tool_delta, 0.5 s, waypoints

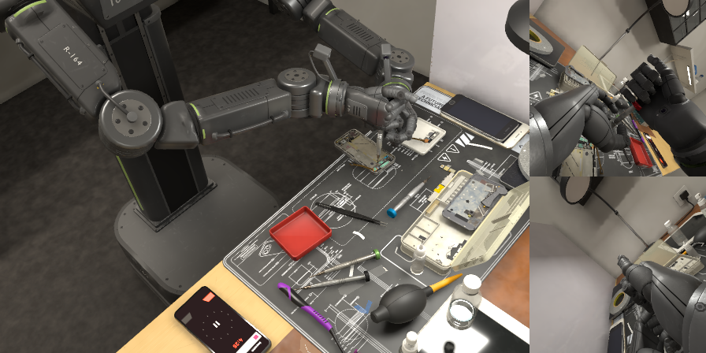R 186 600 689, 94 2 34, 34 2 -94, 0, tips 45 84 65, 19 39 47, 4 37 44, -10 35 39, -24 37 53. L 126 676 668, -72 -1 -69, -69 0 72, 12, tips 14 -22 91, 14 -57 92, 6 -37 62, -8 -34 55, -18 -34 49. Base. Camera 763, -8 75 66, 99 11 0

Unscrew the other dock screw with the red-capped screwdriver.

R499500500t500500500i500502499m500502499r500501499l500501499 L500500501500500500494t500496500i500505500m500500499r500500500l501501501 B500500500
